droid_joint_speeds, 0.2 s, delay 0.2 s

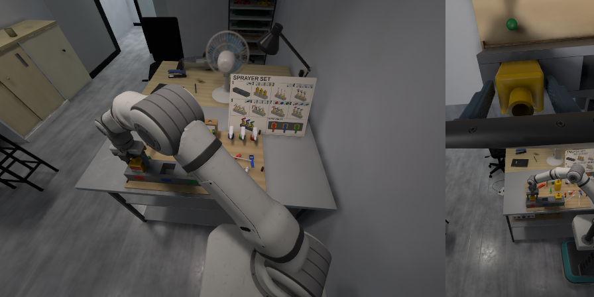R joints -61 46 80 0 55 60, 369 558 881, 0 0 -100, 2 -100 0, 70. Torso joints 464. Base. Camera -1 158 1489, 62 7 -78, 11 -99 0

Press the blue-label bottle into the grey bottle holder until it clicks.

[0.01, -0.14, -0.07, 0.00, 0.22, -0.01, 0.37, 0.000, 0.000, 0.000, 0.00]
